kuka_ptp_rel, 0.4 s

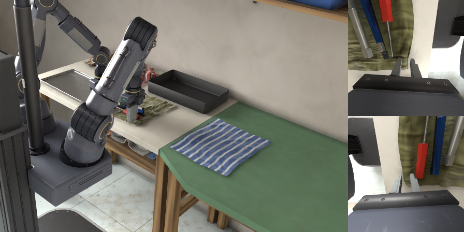R joints -15 33 9 116 -34 45 -47, 383 -85 29, 0 0 -100, 99 11 0, 22. L joints -12 32 10 116 -34 45 -50, 385 98 29, 0 -1 -100, -99 13 0, 23. Torso joints 417. Base. Camera -753 -1172 919, 70 53 -49, 63 -77 7

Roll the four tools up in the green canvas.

R: PTP_REL {A1 -0.89, A2 0.32, A3 -1.03, A4 1.37, A5 -1.72, A6 -2.25, A7 1.88}
L: PTP_REL {A1 -0.61, A2 0.74, A3 -0.85, A4 0.75, A5 -1.44, A6 -1.79, A7 1.46}
